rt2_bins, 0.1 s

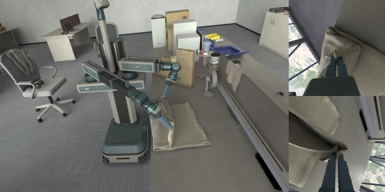R 679 472 142, 34 65 -68, 56 44 70, 5. L 290 462 117, 44 -43 -78, -43 67 -61, 4. Camera 1442 432 848, -84 -9 -53, -5 99 -10

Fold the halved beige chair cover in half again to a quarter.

0 128 128 120 128 128 128 255 128 128 120 128 128 128 255
